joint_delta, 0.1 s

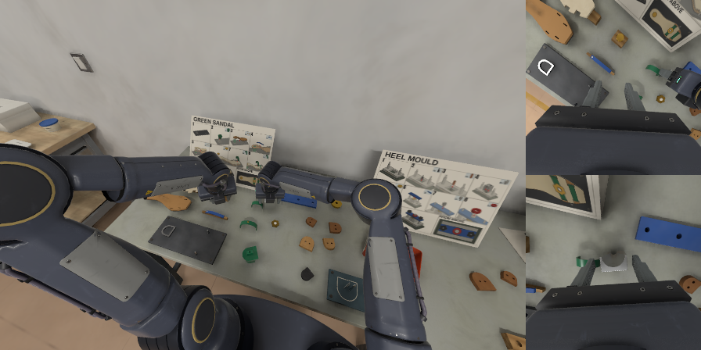R joints -17 75 40 68 109 -64 55, 537 150 49, 23 7 -97, 30 -95 1, 68. L joints 12 4 13 123 133 -46 64, 399 293 178, 28 19 -94, 56 -83 0, 42. Torso joints 514. Base. Camera 50 26 710, 67 21 -71, 30 -95 0

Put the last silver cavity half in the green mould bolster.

R503499501501501502499460
